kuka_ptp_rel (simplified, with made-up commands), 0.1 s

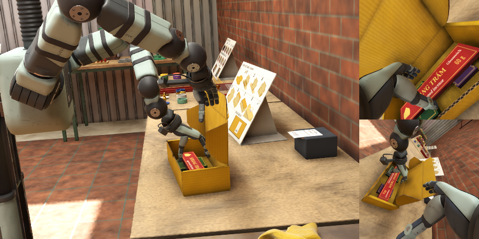R joints 150 39 15 109 0 -29 -81, 499 -191 250, 12 5 -99, 38 92 9, 81, tips 12 -26 94, 18 105 94, 4 106 95, -11 105 92. L joints 111 -6 46 104 54 28 19, 493 3 64, 6 0 -100, -100 -1 -6, 78, tips 13 6 104, 18 -85 105, 3 -84 105, -11 -84 103. Torso joints 743. Base. Camera 261 -1328 537, 14 96 -25, 98 -16 -7

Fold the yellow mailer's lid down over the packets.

R: PTP_REL {A1 1.62, A2 -1.96, A3 1.86, A4 0.97, A5 0.40, A6 1.26, A7 1.53}
L: PTP_REL {A1 2.73, A2 0.60, A3 1.66, A4 1.96, A5 1.30, A6 -1.82, A7 0.99}
L: GRIP(80.6)
L: SET_ring({ring_x 0.0, ring_y -1.8, ring_z 0.0})
